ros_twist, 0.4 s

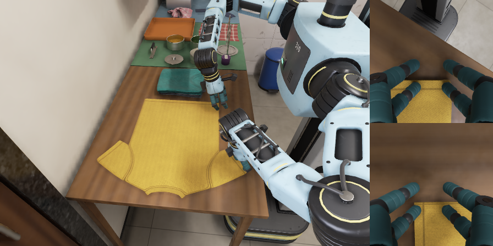R 305 -81 28, -34 0 -94, 0 100 -1, 30, tips 19 -23 131, 19 23 131, -19 23 131, -19 -23 131. L 227 199 29, -29 -18 -94, -53 85 0, 30, tips 19 23 131, 19 -23 131, -19 -23 131, -19 23 131. Base. Camera 370 644 658, 9 -68 -72, -99 -11 -2

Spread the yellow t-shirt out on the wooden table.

right_twist: {linear: {x: 0.000, y: 0.001, z: -0.002}, angular: {x: 0.00, y: 0.00, z: 0.00}}
right_gripper: {position: 0.030}
right_thumb: {thumb_x: 0.000, thumb_y: 0.000, thumb_z: 0.000}
right_index: {index_x: 0.000, index_y: 0.000, index_z: 0.000}
right_middle: {middle_x: 0.000, middle_y: 0.000, middle_z: 0.000}
right_ring: {ring_x: 0.000, ring_y: 0.000, ring_z: 0.000}
left_twist: {linear: {x: 0.000, y: -0.001, z: -0.001}, angular: {x: 0.00, y: 0.00, z: 0.00}}
left_gripper: {position: 0.030}
left_thumb: {thumb_x: 0.000, thumb_y: 0.000, thumb_z: 0.000}
left_index: {index_x: 0.000, index_y: 0.000, index_z: 0.000}
left_middle: {middle_x: 0.000, middle_y: 0.000, middle_z: 0.000}
left_ring: {ring_x: 0.000, ring_y: 0.000, ring_z: 0.000}
cmd_vel: {linear: {x: 0.000, y: 0.000}, angular: {z: 0.000}}
